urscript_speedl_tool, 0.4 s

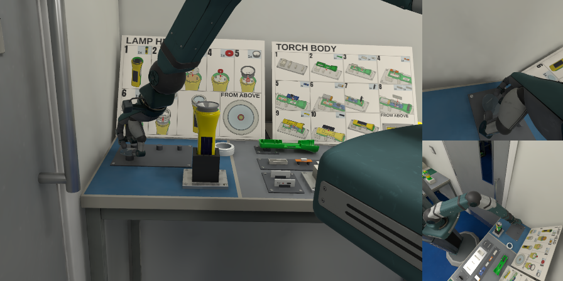R -182 354 853, -8 100 -6, -63 0 78, 24, tips 16 19 107, 17 73 107, 6 43 70. Camera 372, 1 34 94, 100 -4 0

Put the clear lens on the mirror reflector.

speedl(in_tool([0.004, -0.009, -0.090, 0.00, 0.00, 0.00]), a=5)
rq_move(196)
set_thumb([0.003, 0.004, -0.002])
set_index([0.000, 0.000, 0.000])
set_middle([0.000, 0.003, -0.002])
